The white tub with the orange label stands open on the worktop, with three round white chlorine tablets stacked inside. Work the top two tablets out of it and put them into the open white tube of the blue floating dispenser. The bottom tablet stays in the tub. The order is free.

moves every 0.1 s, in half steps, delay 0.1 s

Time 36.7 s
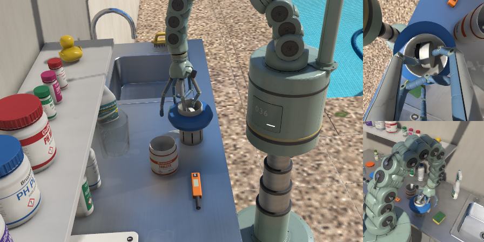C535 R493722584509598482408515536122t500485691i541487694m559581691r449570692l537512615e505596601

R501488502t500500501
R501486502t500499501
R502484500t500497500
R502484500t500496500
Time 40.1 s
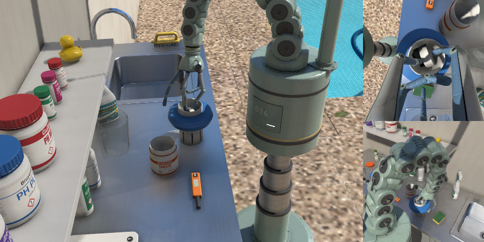C535 R497718583492595470425514564123t500484692i544486692m559581691r449570692l537512615e520594615

R502512499497512503500
R497516497
R497516497
R497516495
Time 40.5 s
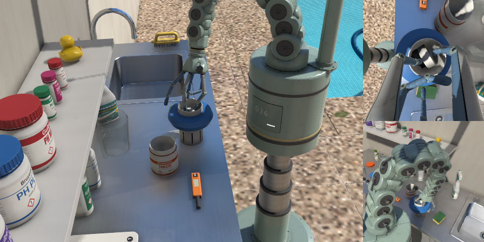C535 R498720582486594469430513570123t500484692i544486692m559581691r449570692l537512615e522597619

R497514497
R499512498
R499510498
R499506498
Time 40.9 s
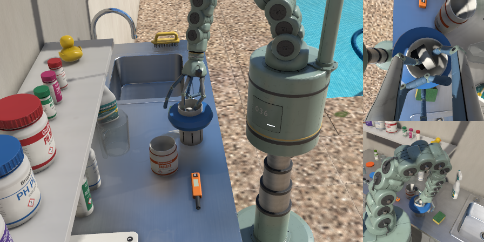C535 R497723582487594469430514570123t500484692i544486692m559581691r449570692l537512615e520600619

R498502500
hold
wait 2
Ri489504500
Ri492503503
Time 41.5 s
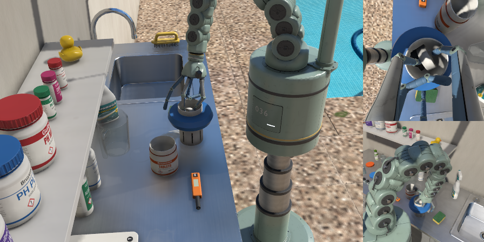C535 R497724582487594469430513570123t500484692i541487692m559581691r449570692l537512615e520600619

Ri492503502
Ri492503502
Ri489503501
Ri489504500
